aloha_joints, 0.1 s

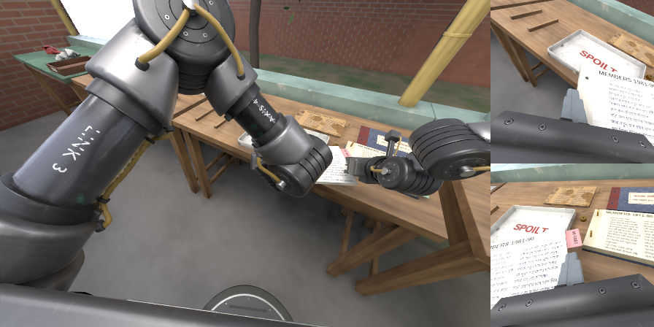R joints 119 47 -125 138 -61 -49 -10, 546 -301 116, 80 1 -60, 3 -100 2, 0. L joints 122 -20 -119 111 -80 -23 46, 536 -25 117, 79 6 -60, 6 -100 -2, 0. Torso joints 624. Base. Head 6 46. Camera 131 7 501, 69 7 -72, 10 -99 0
[2.132, -0.350, -2.078, 1.944, -1.390, -0.408, 0.802, 0.00, 2.077, 0.825, -2.185, 2.404, -1.058, -0.853, -0.171, 0.00, 0.624, 0.000, 0.000, 0.000, 0.100, 0.799]

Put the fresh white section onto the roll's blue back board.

[2.133, -0.351, -2.070, 1.948, -1.382, -0.423, 0.808, 0.00, 2.077, 0.826, -2.175, 2.414, -1.043, -0.851, -0.175, 0.00, 0.624, -0.006, 0.000, -0.114, 0.100, 0.799]
